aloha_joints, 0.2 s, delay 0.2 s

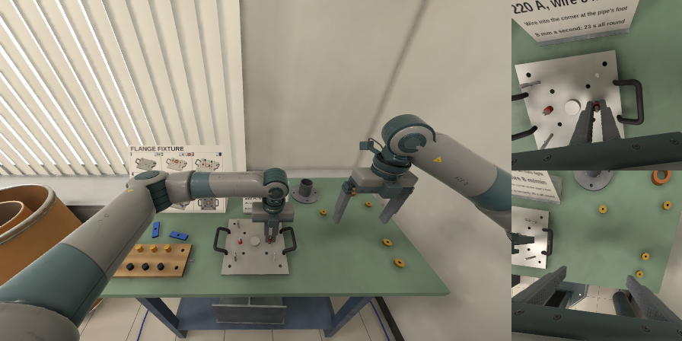R joints 71 55 -50 127 -84 115 -111, 468 -307 352, 0 0 -100, 0 -100 0, 128. L joints 77 10 -87 104 78 -94 94, 507 -53 190, 0 1 -100, 1 -100 -1, 14. Torso joints 714. Base. Head 0 35. Camera 144 -2 756, 81 0 -58, 0 -100 0
[1.348, 0.182, -1.520, 1.818, 1.353, -1.637, 1.632, 0.11, 1.245, 0.967, -0.878, 2.220, -1.463, 2.015, -1.929, 1.00, 0.714, 0.000, 0.000, 0.000, 0.000, 0.619]

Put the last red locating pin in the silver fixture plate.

[1.339, 0.188, -1.522, 1.819, 1.344, -1.627, 1.628, 0.00, 1.245, 0.966, -0.878, 2.220, -1.463, 2.016, -1.928, 1.00, 0.714, 0.000, 0.000, 0.000, 0.001, 0.619]
